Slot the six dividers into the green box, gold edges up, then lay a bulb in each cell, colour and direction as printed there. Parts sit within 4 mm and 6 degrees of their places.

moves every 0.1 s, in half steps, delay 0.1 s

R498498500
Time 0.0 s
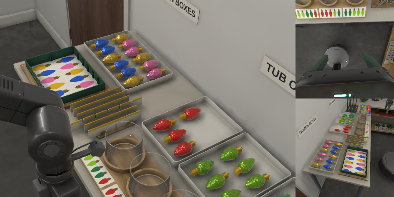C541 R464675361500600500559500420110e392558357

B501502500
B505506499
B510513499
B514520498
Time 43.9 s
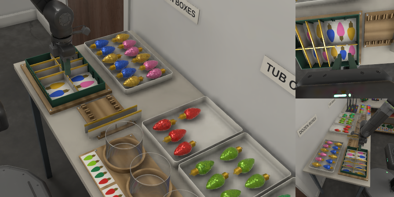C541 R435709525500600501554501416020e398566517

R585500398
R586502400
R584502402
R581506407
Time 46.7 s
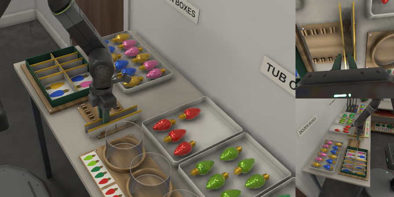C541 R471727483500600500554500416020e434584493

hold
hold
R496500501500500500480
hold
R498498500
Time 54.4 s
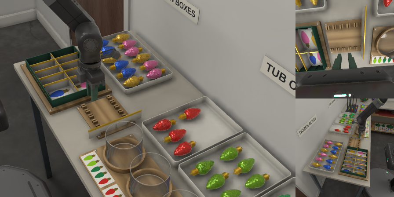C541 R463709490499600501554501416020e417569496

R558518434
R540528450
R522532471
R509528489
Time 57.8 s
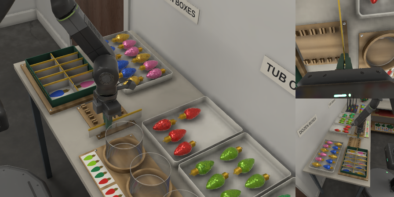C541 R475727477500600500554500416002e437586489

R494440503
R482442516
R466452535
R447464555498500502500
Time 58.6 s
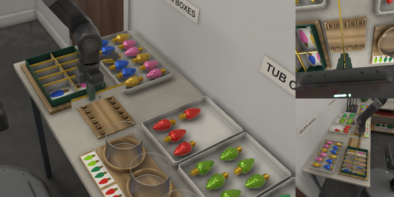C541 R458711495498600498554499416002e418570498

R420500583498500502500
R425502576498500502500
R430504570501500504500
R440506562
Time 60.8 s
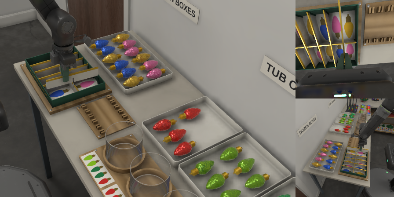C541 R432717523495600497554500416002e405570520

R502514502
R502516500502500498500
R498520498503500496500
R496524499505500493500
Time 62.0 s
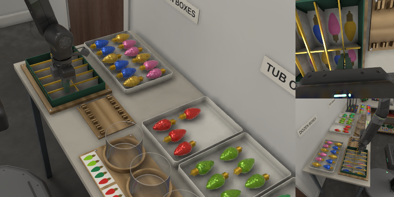C541 R432729523500600500554500416002e413580529

R498500498
hold
hold
R498500498500500500518
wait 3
R500498500
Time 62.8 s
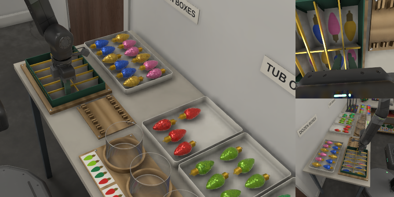C541 R432730523500600500554500416020e413580529

R500488500
R500476498
R498460498
R500446500
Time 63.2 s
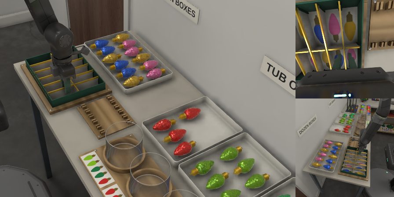C541 R432727523500600500554500416020e412578527

R515442504
R538444511500500500518
R568456523
R593470532
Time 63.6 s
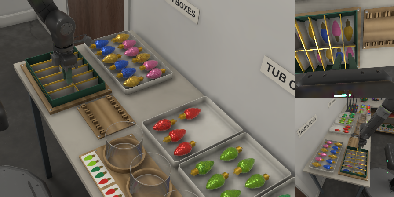C541 R434717524500600500554500416020e405570520

R610486536
R616494537
R616498537
R614498538
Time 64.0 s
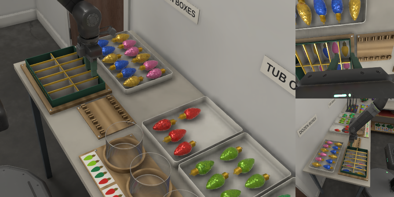C541 R459711532500600500554500416038e412574519

R612500538
R610502536
R601506533
R593510530
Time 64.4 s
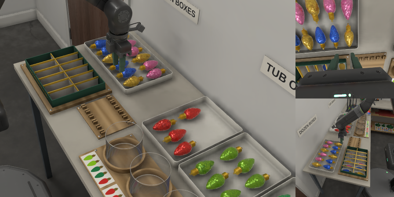C541 R484712541500600500554500416038e424585522

R572518525
R550528516
R527530509
R508526503
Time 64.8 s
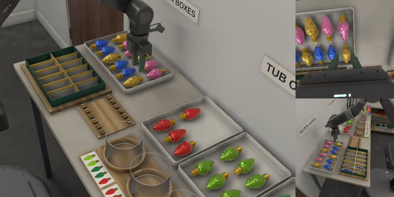C541 R500716546500600500554500416038e433597525

R500516500
R498510498
hold
hold
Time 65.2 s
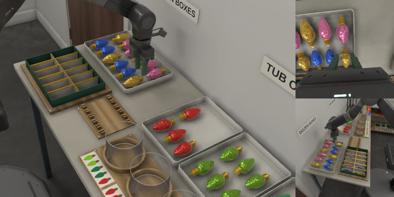C541 R501720546500600500554500416038e435600526

R498498500
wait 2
R498508500
R498522500
R498532500
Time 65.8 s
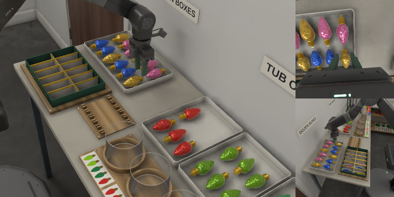C541 R501721546500600500554500416038e435601526

R498532500
R498528498
R500522498
R500514498
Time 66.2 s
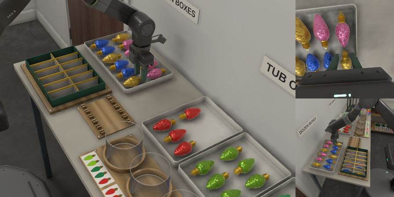C541 R501728547500600500554500416038e437605527

R498504500
hold
R498498500500498500479
hold
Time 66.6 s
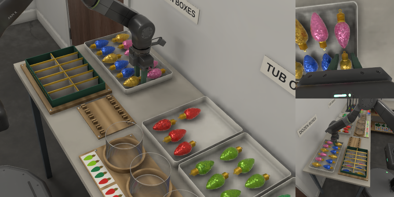C541 R501730547500600500554500416038e438606528

hold
hold
hold
hold
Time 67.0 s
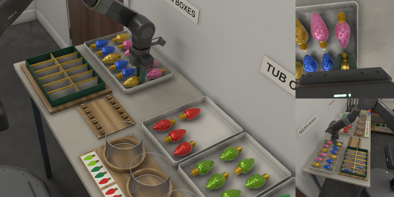C541 R501730547500600500555500416019e438606528

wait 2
R498484498
R498466498
R500448498
R496440499
R475440493
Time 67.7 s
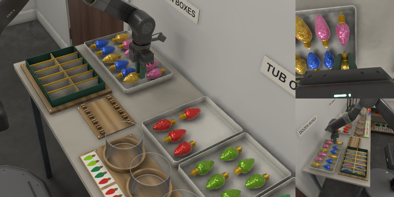C541 R501724546500600500555500416019e436602526

R448450485
R418466474
R397480469
R387492466
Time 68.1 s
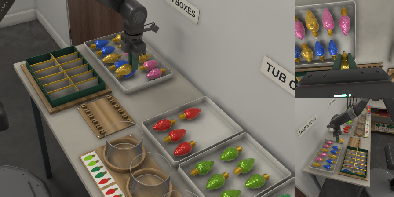C541 R491714543500600500555500416019e428590523

R389498466
R401504469
R416510475500502502500
R443518481
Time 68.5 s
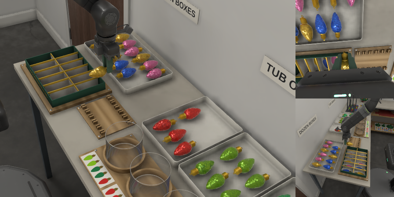C541 R468713536501600500555500416019e417578521

R466522488
R485514496500500500500
R494504499
hold
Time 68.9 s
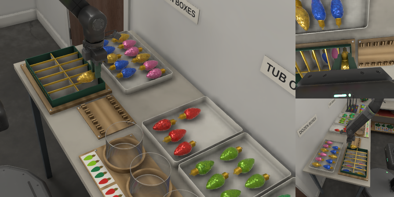C541 R459717534500600500554500416019e415578522

hold
R500512498
R500526498
R500534500
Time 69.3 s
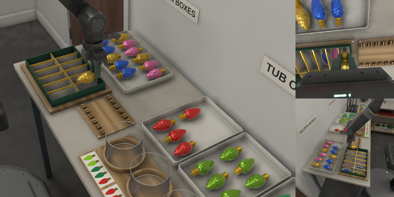C541 R459718534500600500554500416019e416578522

R500536500
R500534500
R500528500
R498522498
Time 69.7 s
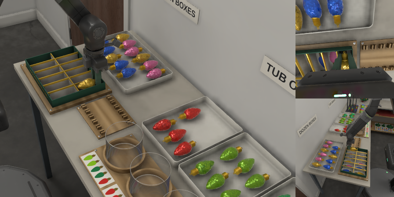C541 R459726534500600500554500416019e420584525

R498518498500500500503
R498510498
hold
hold
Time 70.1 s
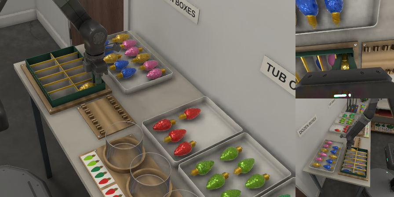C541 R459730534500600500554500416019e422587527

hold
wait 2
R500484500
R500468500
R498452498
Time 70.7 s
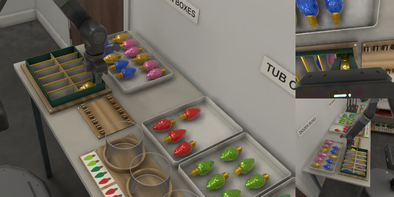C541 R459730534500600500554500416022e422586526

R498444502
R505440522
R512446547500500500516
R520460576
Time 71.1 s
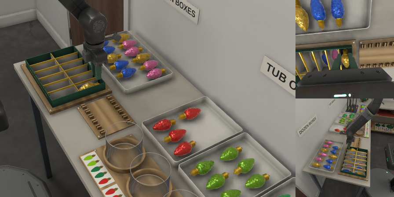C541 R460718536500600500554500416022e416579523

R525476600
R529488611
R529494615
R529498615
